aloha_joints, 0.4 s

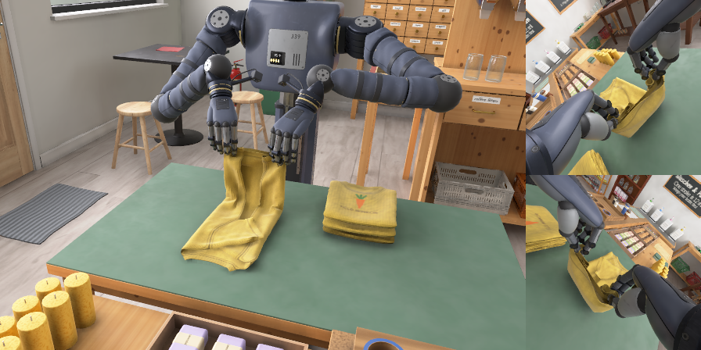R joints 35 26 -42 126 31 -93 37, 462 -53 156, 0 9 -100, 92 39 3, 0, tips 16 47 121, 20 59 126, 4 55 124, -13 51 122, -28 53 109. L joints 65 47 -77 127 43 -70 60, 469 81 155, 0 -9 -100, -92 39 -4, 0, tips 14 -51 120, 24 -57 126, 3 -57 126, -13 -49 122, -28 -51 110. Torso joints 695. Base. Camera 1461 321 583, -87 -25 -43, -29 96 3
[1.143, 0.813, -1.342, 2.208, 0.759, -1.216, 1.042, 0.00, 0.014, -0.051, 0.120, 0.024, -0.057, 0.126, 0.003, -0.057, 0.126, -0.013, -0.049, 0.122, -0.028, -0.051, 0.110, 0.607, 0.450, -0.737, 2.202, 0.533, -1.615, 0.649, 0.00, 0.016, 0.047, 0.121, 0.020, 0.059, 0.126, 0.004, 0.055, 0.124, -0.013, 0.051, 0.122, -0.028, 0.053, 0.109, 0.695, 0.000, 0.000, 0.000]

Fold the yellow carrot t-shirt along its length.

[1.225, 0.774, -1.296, 2.107, 0.898, -1.238, 0.954, 0.00, 0.019, -0.073, 0.107, 0.020, -0.035, 0.117, 0.005, -0.045, 0.120, -0.013, -0.050, 0.122, -0.028, -0.051, 0.110, 0.724, 0.405, -0.696, 2.102, 0.616, -1.661, 0.610, 0.00, 0.019, 0.070, 0.108, 0.020, 0.038, 0.117, 0.004, 0.047, 0.120, -0.013, 0.052, 0.122, -0.027, 0.053, 0.109, 0.695, 0.000, 0.000, 0.000]
